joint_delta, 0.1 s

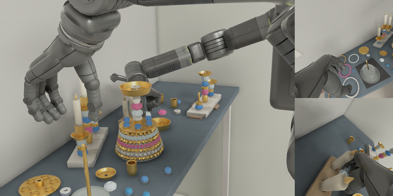R joints 66 25 -83 53 43 -94 123, 566 -324 19, 0 0 -100, -2 -100 0, 17, tips 15 24 124, 15 69 125, 7 44 74, -10 40 66, -22 39 60. L joints 48 117 -42 120 113 -50 12, 329 435 336, 0 -20 -98, -100 0 0, 47, tips 15 -16 124, 21 -78 126, 4 -78 125, -12 -78 122, -27 -80 109. Torso joints 364. Base. Camera 13 841 518, 40 -86 -32, -91 -41 -5

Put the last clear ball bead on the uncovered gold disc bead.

R500502500503500502498496t500502500i500497500m500500500r500500500l500500500 L500500500500500500500501t500500500i500500500m500500500r500500500l500500500 B500500500
